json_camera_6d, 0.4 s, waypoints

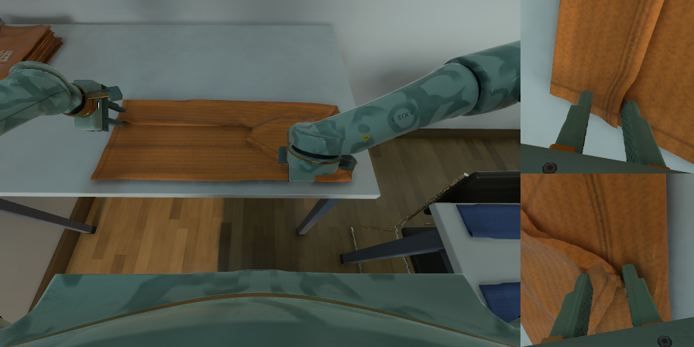R 82 -36 512, 0 2 100, 1 100 -2, 30. L -404 -163 581, 0 -4 100, 0 100 4, 30. Base. Head 0 63. Camera 472, 0 -45 -89
{"right": {"position": [0.082, -0.036, 0.512], "rotation": [1.000, -0.007, 0.004, 0.007, 1.000, -0.017], "gripper": 0.030}, "left": {"position": [-0.404, -0.163, 0.581], "rotation": [1.000, 0.003, 0.000, -0.003, 0.999, 0.038], "gripper": 0.030}, "base": [0.000, 0.000, 0.000], "head": [-0.001, 1.098]}

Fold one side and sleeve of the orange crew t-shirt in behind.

{"right": {"position": [0.082, -0.016, 0.496], "rotation": [1.000, -0.006, 0.005, 0.007, 0.996, -0.085], "gripper": 0.030}, "left": {"position": [-0.405, -0.143, 0.566], "rotation": [1.000, 0.002, 0.001, -0.002, 1.000, -0.022], "gripper": 0.030}, "base": [0.000, 0.000, 0.000], "head": [0.000, 1.098]}
